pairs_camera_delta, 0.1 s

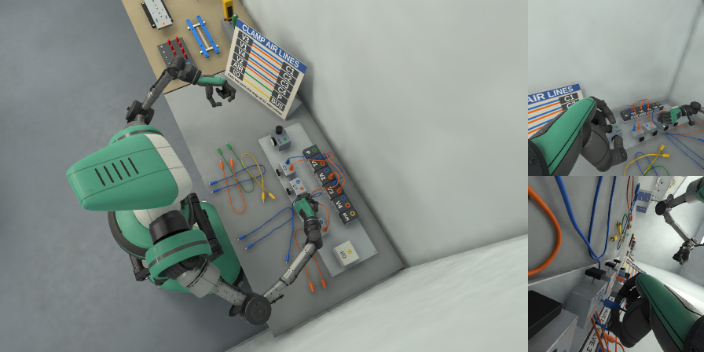R 197 89 1422, 50 -54 68, -84 -51 21, 1, tips 18 35 106, 18 56 108, 7 45 62, -10 44 55, -22 42 50. L -144 -271 1290, 38 82 44, -92 39 7, 13, tips 17 -27 107, 18 -66 108, 6 -43 75, -10 -40 66, -22 -39 60. Base. Camera 1425, 0 -37 -93

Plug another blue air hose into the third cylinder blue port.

R: position x=+0 y=+2 z=+6 rotation rx=-0.1 ry=+0.0 rz=+0.0 grip=-1 thumb thumb_x=+2 thumb_y=+11 thumb_z=-5 index index_x=+2 index_y=-11 index_z=-8 middle middle_x=+0 middle_y=+0 middle_z=+1 ring ring_x=+0 ring_y=-1 ring_z=+1 little little_x=+0 little_y=+0 little_z=+0 | L: position x=+0 y=+0 z=+0 grip=-1 thumb thumb_x=+0 thumb_y=+0 thumb_z=+0 index index_x=+0 index_y=+0 index_z=+0 middle middle_x=-1 middle_y=+0 middle_z=+0 ring ring_x=+0 ring_y=+1 ring_z=-1 little little_x=+0 little_y=+0 little_z=-1 | base forward=+0 left=+0 turn_left=+0.0
